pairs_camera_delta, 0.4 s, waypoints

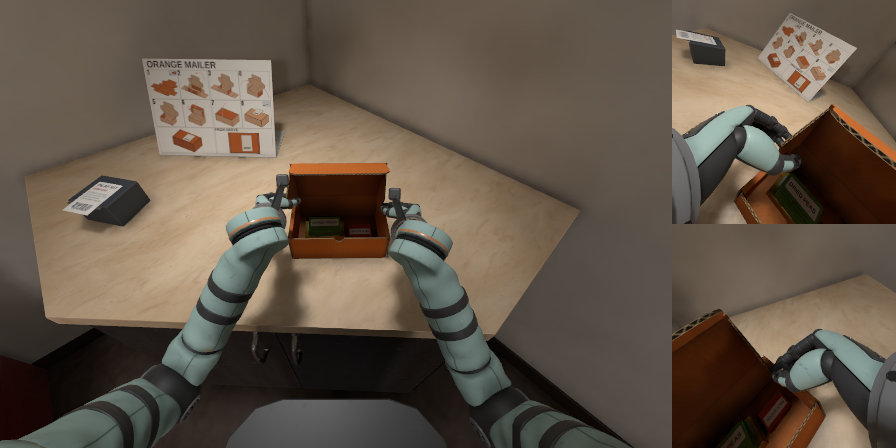R 109 -34 572, -54 -22 81, 84 -21 50, 0, tips 13 35 103, 18 43 105, 4 40 104. L -99 -53 569, 54 -22 81, 84 20 -51, 21, tips 13 -22 105, 18 -56 106, 4 -56 105. Base. Head 0 45. Camera 533, 0 -67 -74

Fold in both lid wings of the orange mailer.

R: position x=+1 y=+0 z=+1 rotation rx=-0.4 ry=-0.3 rz=-0.1 thumb thumb_x=+1 thumb_y=+3 thumb_z=-1 index index_x=-1 index_y=-4 index_z=-1 middle middle_x=+0 middle_y=+0 middle_z=+0 | L: position x=+0 y=-3 z=+0 rotation rx=+0.4 ry=-0.6 rz=-0.3 grip=-2 thumb thumb_x=+0 thumb_y=-2 thumb_z=+0 index index_x=+0 index_y=+2 index_z=+0 middle middle_x=-1 middle_y=+1 middle_z=+0 | base forward=+0 left=+0 turn_left=+0.0
